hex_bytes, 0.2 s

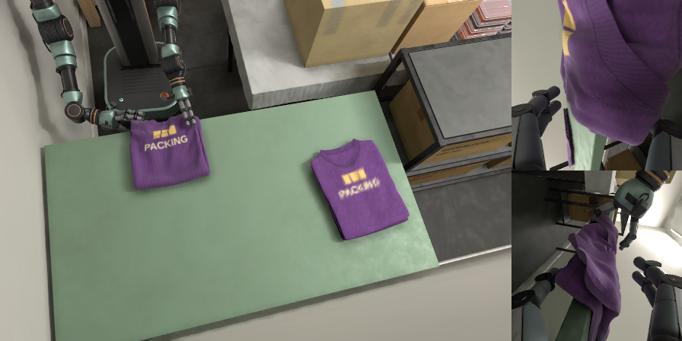R -347 1367 649, 98 16 -11, 18 -97 19, 105, tips 0 -62 146, 12 61 147, -12 61 147. L -154 1366 667, 31 39 -87, -13 92 37, 105, tips 0 62 146, 12 -61 147, -12 -61 147. Base. Camera 1364, 7 94 33, 100 -8 0

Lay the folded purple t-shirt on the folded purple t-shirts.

7EE80E80280080080031C8008298008007E28018007F18008007F28018008008003188007DA800800812801800812801800800800
